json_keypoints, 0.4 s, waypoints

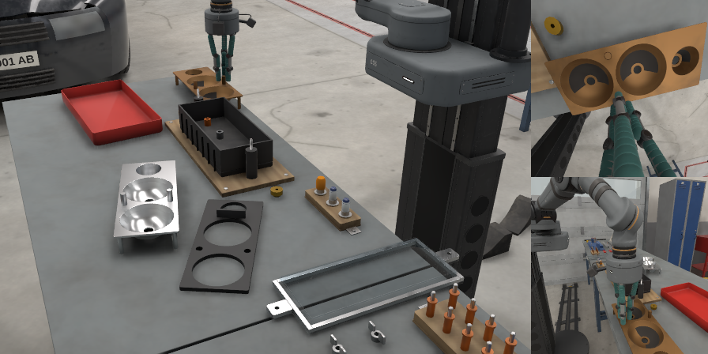R 331 -552 70, 1 0 -100, 50 -87 1, 18. Base. Camera 946 1074 667, -37 -80 -48, -91 42 0
{"arm": {"points": [330.4, -551.2, 189.9, 321.4, -534.9, 69.9, 340.6, -568.2, 70.0]}, "base": [0.0, 0.0, 0.000]}

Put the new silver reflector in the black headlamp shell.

{"arm": {"points": [330.0, -551.2, 202.8, 320.2, -533.0, 82.6, 341.7, -570.2, 82.9]}, "base": [0.0, -0.1, 0.000]}
